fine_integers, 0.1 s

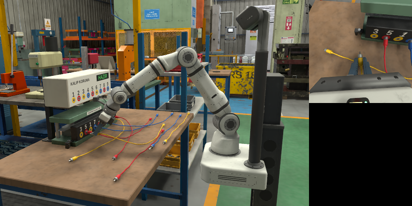R 680 242 945, 53 10 -84, 18 -98 0, 14. Base. Camera 54 1419 1381, 26 -94 -22, -96 -26 -1
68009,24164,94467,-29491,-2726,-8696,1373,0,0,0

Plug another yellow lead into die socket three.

70483,21668,94053,-30035,-342,-8860,0,7,0,0
